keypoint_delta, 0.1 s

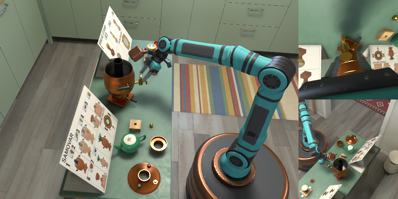R 6 1027 1085, -54 82 -16, 27 -1 -96, 52. Base. Camera 1194, 3 75 66, 100 -4 0

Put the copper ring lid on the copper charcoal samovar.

R522478462510506504508506504 B500500500
